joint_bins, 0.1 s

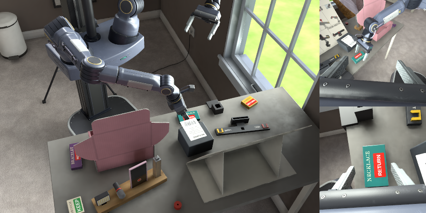R joints 3 89 52 58 107 -48 -14, 624 111 34, 20 41 -89, 90 -44 -1, 82. L joints 28 19 0 89 38 77 64, 478 287 332, 26 -78 -56, -95 -30 -3, 110. Torso joints 547. Base. Camera 1376 -652 1179, -54 43 -72, 62 79 1

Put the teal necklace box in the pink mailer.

126 131 128 124 128 129 126 190 128 128 128 128 128 128 128 255 128 128 128 128
